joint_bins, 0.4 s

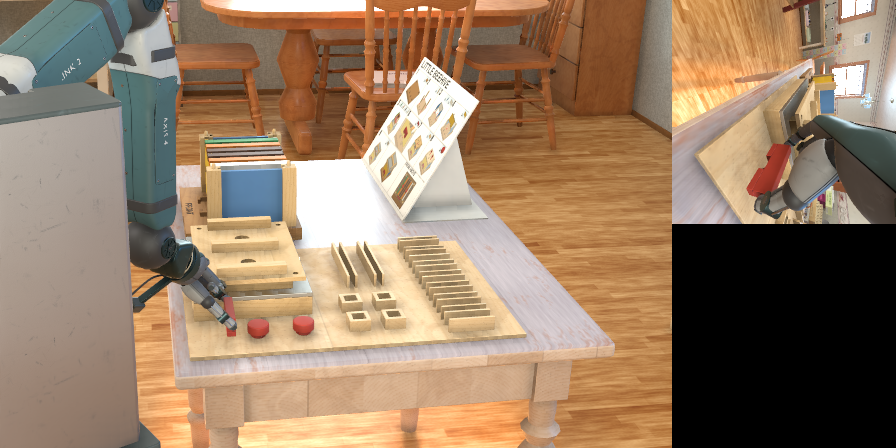R joints 66 57 125 -54 -54, 244 -456 63, -28 -57 -78, 90 -44 0, 51, tips 16 2 124, 15 93 126, 6 44 69. Torso joints 716. Base. Camera -1045 296 804, 74 -56 -37, -59 -81 2

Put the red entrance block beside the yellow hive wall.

128 69 153 162 128 97 128 128 128 128 128 128 128 128 128 128 128 128 128
